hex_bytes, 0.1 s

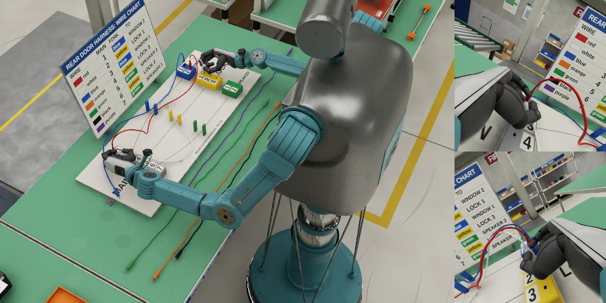R -106 1374 1554, -83 34 -43, -46 -1 89, 2, tips 18 34 106, 18 59 108, 6 44 74. L -358 1375 1162, -6 34 94, 100 1 6, 5, tips 18 -32 107, 18 -62 108, 6 -43 74. Base. Camera 1443, -1 77 64, 100 1 0

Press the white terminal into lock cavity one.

800800800800800800FFF7FA7E18017FF7E4802800800800800800800800800800F25800800800800800800800800800800800800
